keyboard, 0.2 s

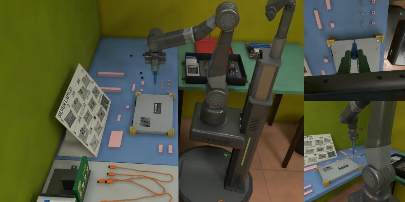R 21 972 1389, 0 100 3, 100 0 -6, 15. Base. Camera 1151, 0 65 76, 100 0 0

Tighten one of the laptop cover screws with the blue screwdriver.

> f8 s5 k1 x1
